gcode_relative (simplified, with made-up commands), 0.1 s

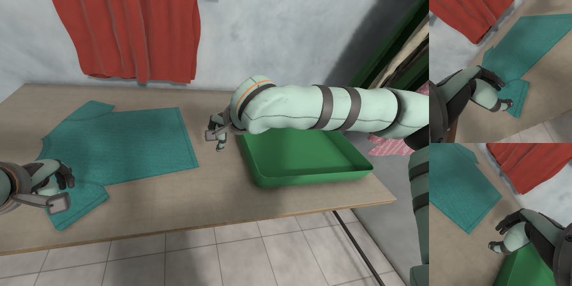R 567 -181 843, -1 0 -100, 100 0 -1, 27, tips 13 19 104, 18 59 105, 3 59 105. L 513 146 822, 0 0 -100, -100 0 0, 31, tips 13 -17 104, 18 -61 105, 4 -61 105. Base. Head -21 24. Camera 281 -33 1160, 63 -32 -70, -32 -94 13

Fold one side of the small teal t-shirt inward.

T1 G91 G1 X6.5 Y8.9 Z-12.3 A0.0 B0.0 C0.0 S27.6
T2 G91 G1 X2.0 Y4.7 Z-9.5 A0.0 B0.0 C0.0 S31.5
